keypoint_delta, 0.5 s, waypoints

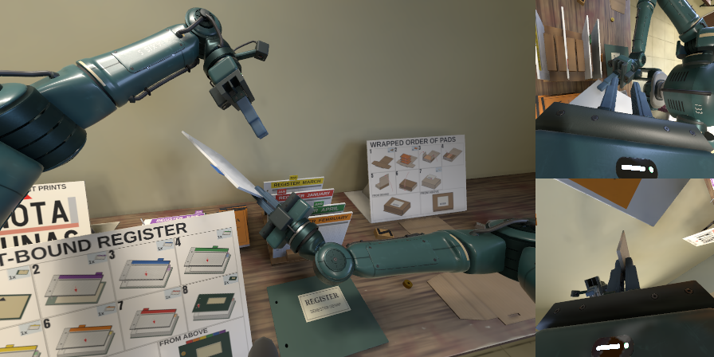R -22 256 338, -65 -20 73, -64 67 -38, 5. L -15 110 349, 52 76 -40, -9 -42 -90, 24. Base. Camera 494, 0 54 84, 100 0 0

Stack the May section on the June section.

R586505495452490444461470432 L500500500500500500500500500 B500500500
